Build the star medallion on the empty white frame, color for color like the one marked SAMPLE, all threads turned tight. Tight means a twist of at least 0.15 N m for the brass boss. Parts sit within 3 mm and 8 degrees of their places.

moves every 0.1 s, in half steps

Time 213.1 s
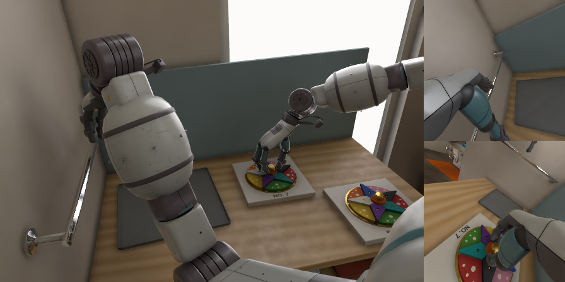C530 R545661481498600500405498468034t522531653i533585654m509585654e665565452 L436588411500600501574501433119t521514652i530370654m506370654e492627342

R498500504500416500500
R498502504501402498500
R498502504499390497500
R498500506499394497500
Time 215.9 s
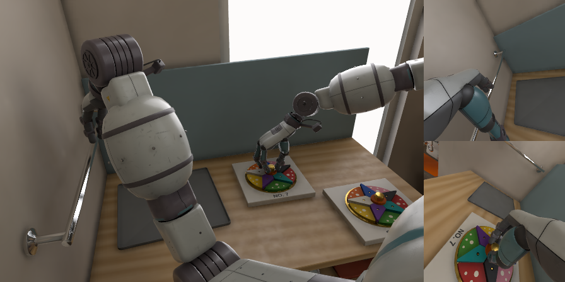C530 R544661481498600500400498493018t521537653i533573654m508578654e668564450 L436589411500600501574500433119t521514652i530370654m506370654e492627342

R501502498500550500500
R501502498500550500500
R502502496502548501500
R502502496502548501500
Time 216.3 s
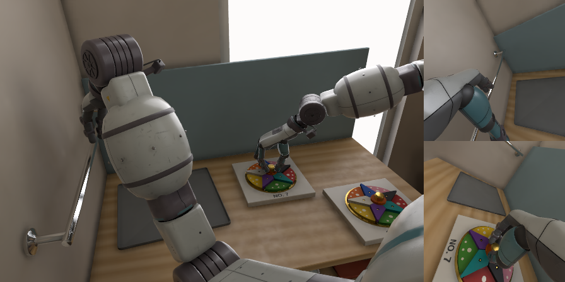C530 R544661481498600501404498527018t521537653i533573654m508578655e672563448 L436589411500600501574500433119t521514652i530370654m506370654e492627342

R502502496500548500500
R501502498500550500500
R501502498501554498500
R502502496501562498500
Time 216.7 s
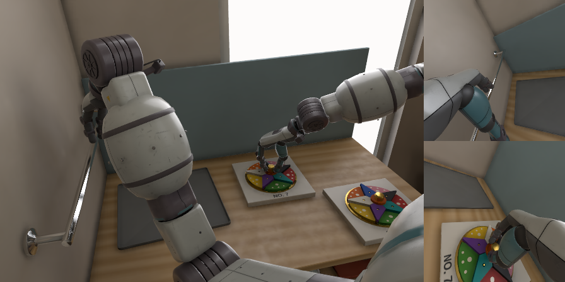C530 R544661481498600501419498559018t521538653i533574655m508578655e672564448 L436589411500600501574500433119t521514652i530370654m506370654e492627342

R501502498503568499500
R499502497503574499500
R501502498501588498500
R501502498501606498500e423540528
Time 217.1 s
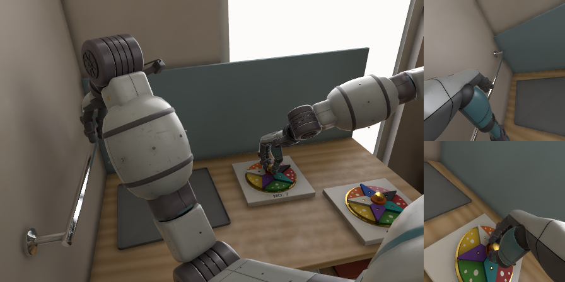C530 R543661482498600501464498593018t522538653i534574655m508579655e666569450 L436589411500600500574501433119t521514652i530370654m506370654e492627342

R500502500501616498500
R500502500502620496500
R501502498500622496500e378556527
R501502498500622496500t499508498i499494498
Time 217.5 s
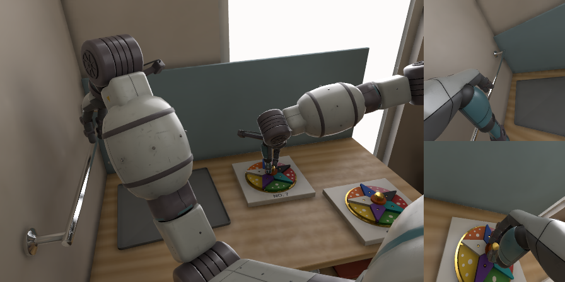C530 R543661482499600502545499589018t523538653i534574655m508578655e647579456 L436589411500600500574501433119t521514652i530370654m506370654e492627342

R501502498500610496500
R502502496500592496500e418540504
R502502496500558496500
hold
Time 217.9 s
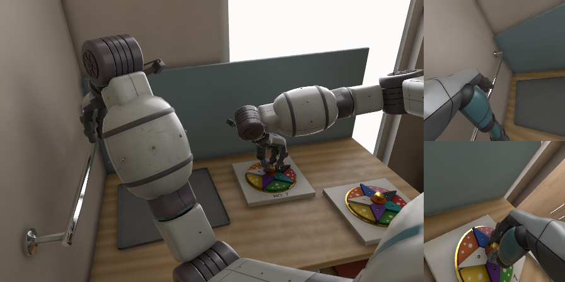C530 R544661483501600502585498553018t522537653i534573654m508578655e631586457 L436589411500600500574501433119t521514652i530370654m506370654e492627342

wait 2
Rt499507498i499496499m500495498
Rt500503499i500498499m500498499
Rt500499500i500501500m500501500
R502500494498494499500
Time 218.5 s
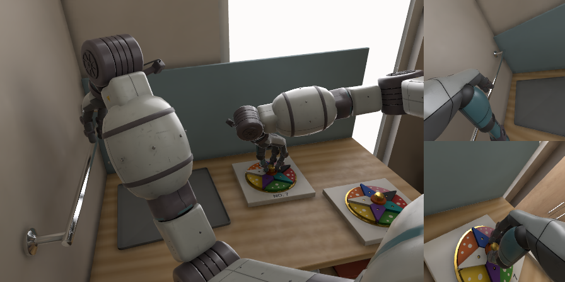C530 R544661482501600502585498553020t522536653i534575655m508579655e630586457 L436589411500600501574501433119t521514652i530370654m506370654e492627342

R502502494498466499500t500499500i500501500m500501500
R500502496500434500500t500499500m500501500
R500502494500406500500t500497500i499502500m500503500e576460495
R500502494499388502500t499493500i499508500m500506500
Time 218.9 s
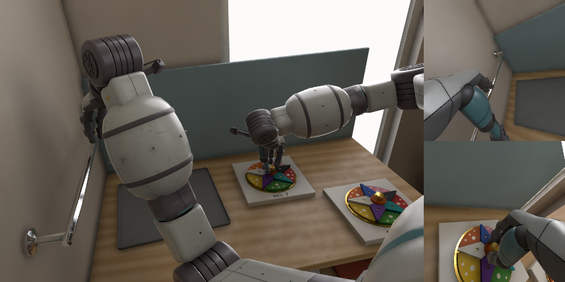C530 R544661482502600502558497581023t522535653i534577655m508580655e639582457 L436589411500600501574500433119t521514652i530370654m506370654e492627342

R502502496497380501500t499495500i499510500
R504504495497378501500t499498500e617444476
R502502496498380504500i500502500m501502500
R502500496498384504500t500501500
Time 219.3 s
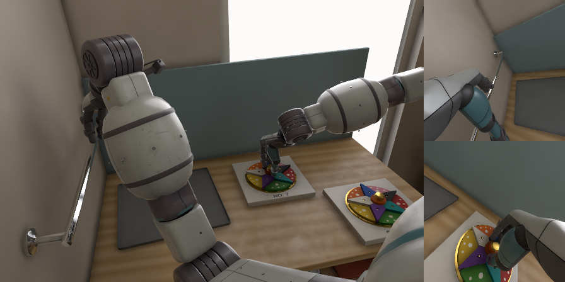C530 R544661481501600502479498598034t521530653i533586655m508584654e660572453 L436589411500600501574500433119t521514652i530370654m506370654e492627342

R503500497498398504500
R502500501498414504500
R502502501498424504500
R500502500497434503500m500501501
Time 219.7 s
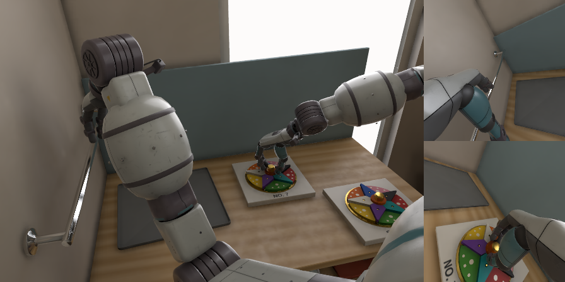C530 R544661481500600502421498561034t521531653i533585655m509585654e671566448 L436588411500600501574501433119t521514652i530370654m506370654e492627342

R504500502497444503500e510476498
R502502501497450503500
R501502503499452502500
R501502503499452502500
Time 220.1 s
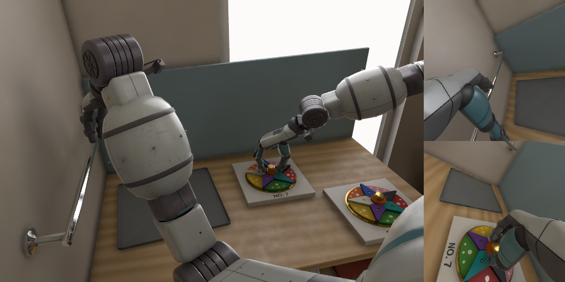C530 R544661481498600502404498529034t521531653i533585655m509585654e672562448 L436588411500600501574501433119t521514652i530370654m506370654e492627342

R501502503497452501500
R500502500498452499500
R500502500498450499500
R500502500498450499500
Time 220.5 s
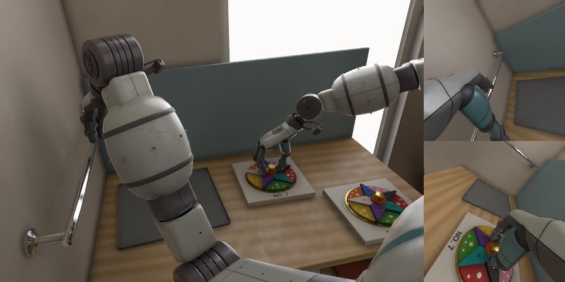C530 R545661481498600500400498495034t521531653i533585655m509585654e670563449 L436588411500600501574501433119t521514652i530370654m506370654e492627342

R499502502498450499500e477528508
R499502502498442499500e471542507
R500502500498428499500
R501500503500414500500
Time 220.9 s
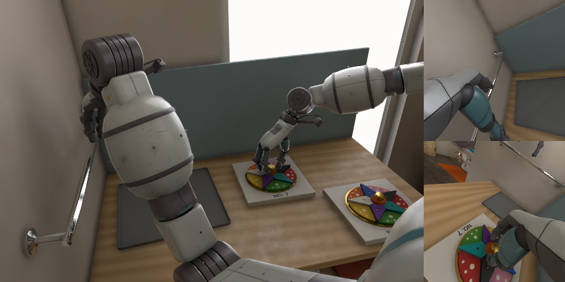C530 R545661481498600499412497453034t521531653i533585655m509586655e664570451 L436588411500600501574501433119t521514652i530370654m506370654e493627342

R498500504500400500500
R498500506499390497500m500499500
R496500505499392497500e385526530
R498500506500406496500
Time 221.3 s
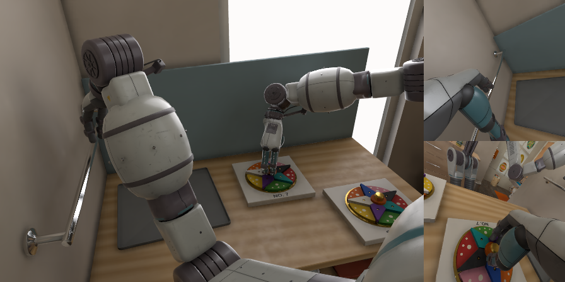C530 R544661482497600498466497406034t521531653i533585655m509585655e645577456 L436589411500600500574501433119t521514652i530370654m506370654e493627342

R498498504500440496500
R501498503502474496500
hold
hold
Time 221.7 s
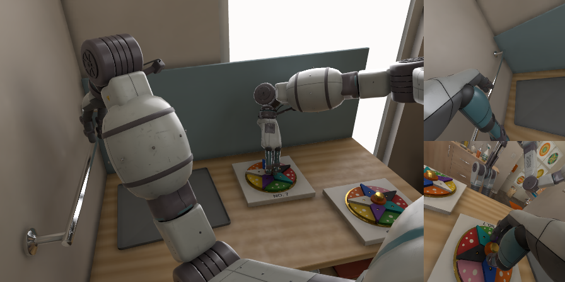C530 R544661482499600498484498401034t521531653i533585655m509585655e637578458 L436588411500600501574501433119t521514652i530370654m506370654e492627342

R500500500501500498500
hold
hold
hold
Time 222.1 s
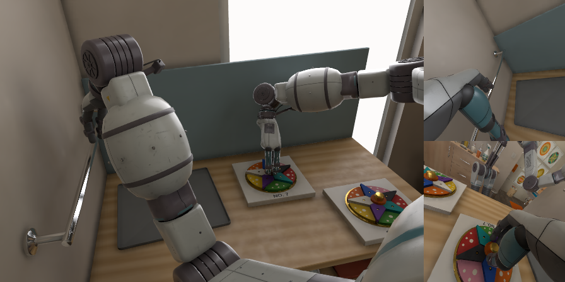C530 R544661482499600498484498401034t521531653i533585655m509585655e636578458 L436589411500600501574501433119t521514652i530370654m506370654e492627342

R501500498
hold
hold
hold
Rt500503500i500497500m500496500
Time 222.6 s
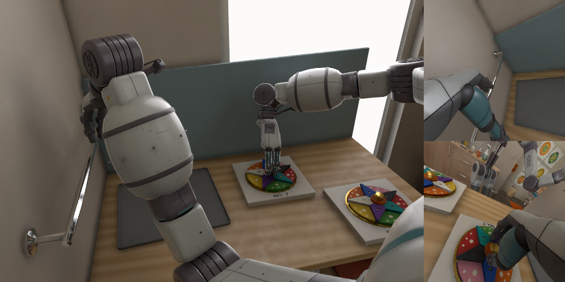C530 R544661482499600498484498401034t521531653i533585655m509585655e637578458 L436588411500600501574501433119t521514652i530370654m506370654e493627342

Rt500505500i500495500m500494500
Rt500505500i500495500m500494500
R500500500500502500500t500504500i500495500m500494500
Rt500499500i500495500m500500499
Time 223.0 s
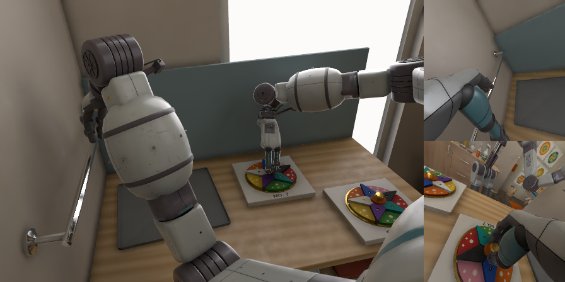C530 R544661482499600498484498401023t521535654i533579655m509578655e637578458 L436588411500600501574501433119t521514652i530370654m506370654e492627342

Ri500495500
Ri500494500
R498500499500506500500i500494500
R499500497500532500500t500503499i500499499
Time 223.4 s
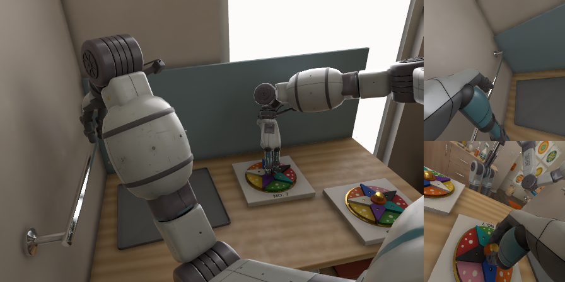C530 R544661482499600498480498402023t521533654i534574655m509579654e637578458 L436589411500600501574501433119t521514652i530370654m506370654e492627342

R501500498500564500500t500507499i500498499m500498500e564486488
R503500497500594500500t501510498i499498498m500497499
R503500497502610501500t502510498i499496499
R502500494501606503500t502510498i499495498m500497499
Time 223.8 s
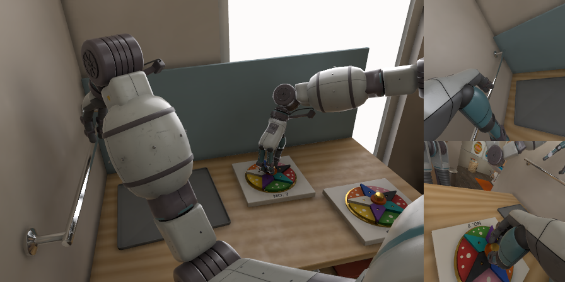C530 R544661482500600499431499428020t520536653i534575655m509578654e653574455 L436589411500600501574500433119t521514652i530370654m506370654e493627342

R500500494500598504500t502510498i499494498e590462473
R498500495500586504500t502510498i499493498m499495499
R500500496501572503500i499494498
R501500498501558503500
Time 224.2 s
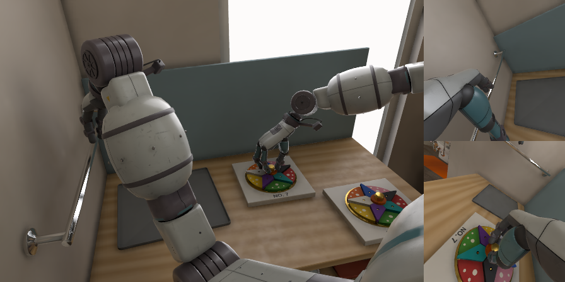C530 R544661481498600500401498485019t520536653i534573654m508578654e667568450 L436588411500600501574501433119t521514652i530370654m506370654e492628342

R502500496500552500500t503510497m500496498
R500502496500552500500
R500502496502552501500
R500500496502550501500
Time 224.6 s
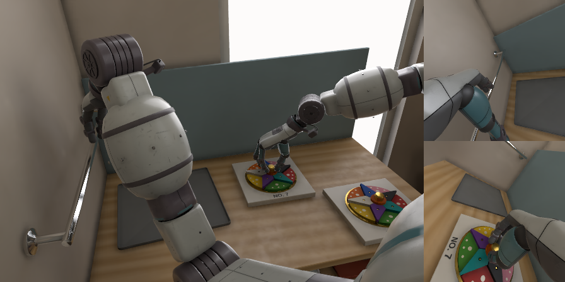C530 R544661481498600500402498521018t521537652i534574654m508579654e672565448 L436589411500600501574501433119t521514652i530370654m506370654e492627342

R500500496500550500500
R499500497500550500500
R499500497503550499500
R499502497503558499500
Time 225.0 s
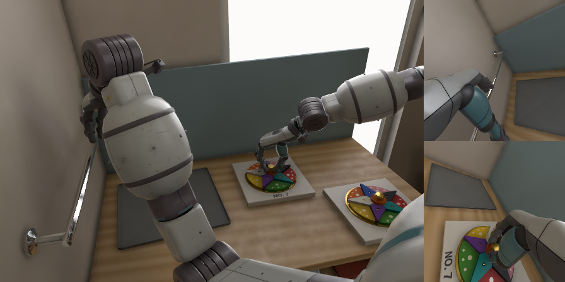C530 R544661481498600500413498549018t521538652i534574654m508579654e673566447 L436589411500600501574500433119t521514652i530370654m506370654e492627342

R501500498501566498500t502508499m500493498
R501500498501570498500
R499502497501580498500
R499502497501600498500
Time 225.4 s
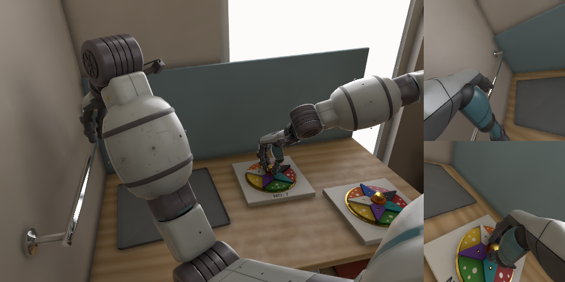C530 R543661481498600501454498589018t522539653i535575655m509580654e669571449 L436589411500600500574501433119t521514652i530370654m506370654e492627342

R498502499502614496500e410556529
R500502500502622496500
R500502500502622494500
R501502498502622494500e379566518
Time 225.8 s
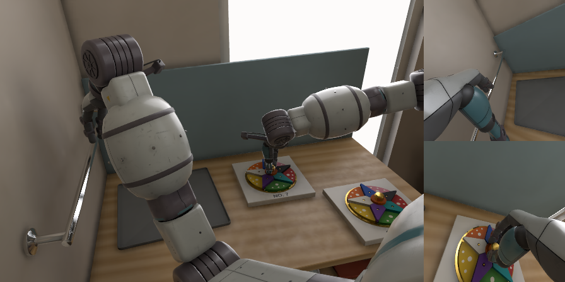C530 R543661482498600502525499597018t523538653i535575655m509579654e651583453 L436589411500600500574501433119t521514652i530370654m506370654e492627342

R502502496500612494500t499507498i498492498
R502500496500592496500
R502502496500572496500e431512508
R502500496500546496500e453486513
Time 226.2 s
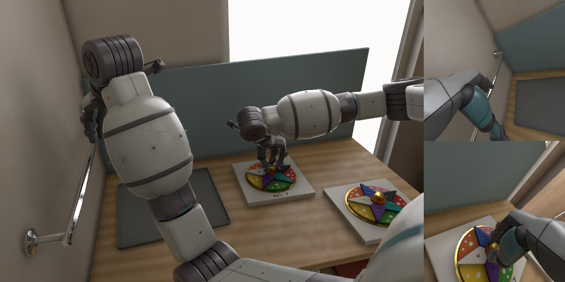C530 R544661482500600502580499560018t523538653i534575655m509578654e633591455 L436589411500600500574500433119t521514652i530370654m506370654e492627342

R500500496499520497500
R500500494
hold
Rt498508498
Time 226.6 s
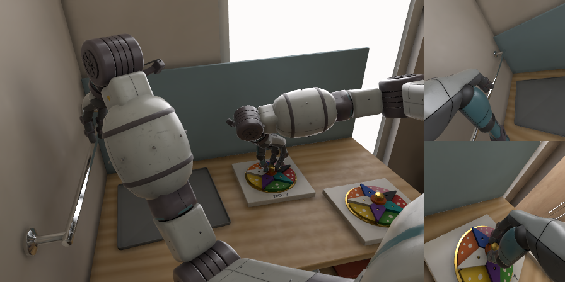C530 R544661483501600502585498553018t523538653i534575655m509578654e631589456 L436589411500600500574501433119t521514652i530370654m506370654e492627342

Rt498507498i498493498m500495498
Rt499503499i499497499m500498499
Rt500499500i501500500m499500500
Ri500501500m500501500
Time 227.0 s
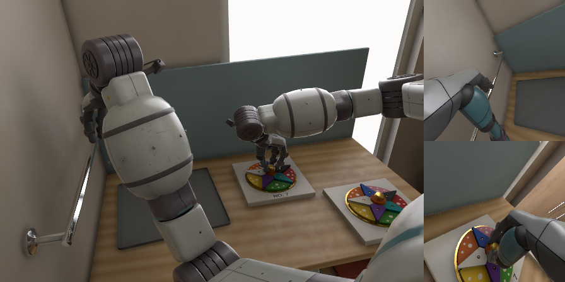C530 R544661482501600502585498553020t523537653i535575655m509579654e631589456 L436589411500600501574501433119t521514652i530370654m506370654e492627342

R500500496498498499500t500499500
R500502496498476499500t500499500i499501500m500501500
R498502495500444500500t500498500i500501500m500502500
R500500496500414500500t500494500i500506499m500506500e567460500
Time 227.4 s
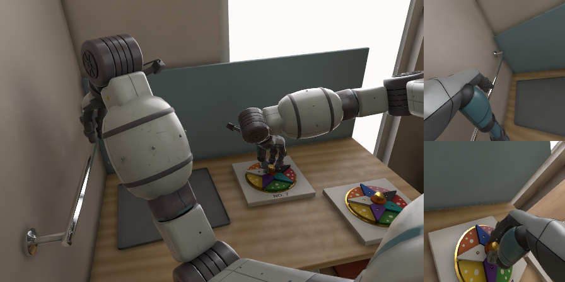C530 R543661482502600502569498572024t523535653i535579656m508581654e634587456 L436589411500600501574500433119t521514652i530370654m506370654e492627342

R500500496500392500500t499495500i499509498m501508500
R502500496499382502500t499497500m501507500
R502500496498380504500i499503500m500503500e619440476
R503500497498380504500t499500500m500500501
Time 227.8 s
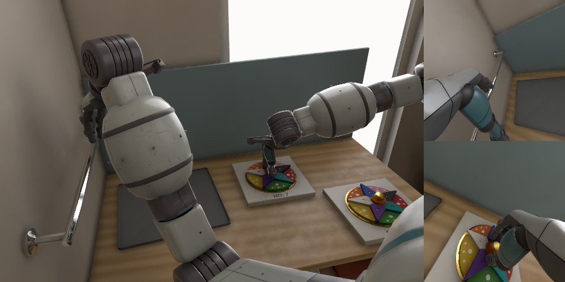C530 R543661481501600502494498600036t522531653i534586654m509588654e653577454 L436588411500600501574501433119t521514652i530370654m506370654e492627342

R503498499498382504500i500498501m500498501
R505502498498394504500m500497500
R504500500498412504500
R504498502498424504500
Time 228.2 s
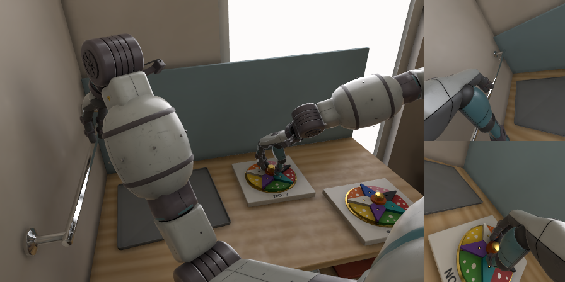C530 R544661480500600502431498573034t522531653i534585655m509586655e669568449 L436588411500600501574501433119t521514652i530370654m506370654e493627342

R502500501497432503500
R503500503497440503500m500498500e512476497
R501498503498448504500
R501498503499452502500
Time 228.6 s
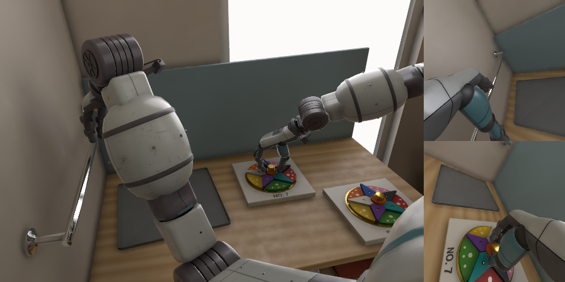C530 R544661481498600502409498542033t522531653i534585655m509585655e673564448 L436588411500600501574501433119t521514652i530370654m506370654e493627342

R502502501497454501500
R501500503497452501500
R501500503497452501500
R499500502500450500500m500501500
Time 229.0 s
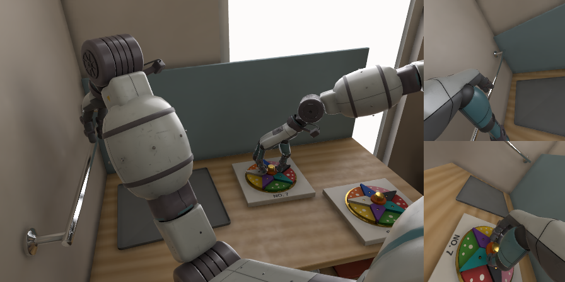C530 R544661481498600500400498506033t522531653i534585655m509584655e671564448 L436588411500600501574501433119t521514652i530370654m506370654e493627342

R499500502500450500500m500501500
R499498502498450499500
R499498502498442499500e469528513
R499500502498428499500
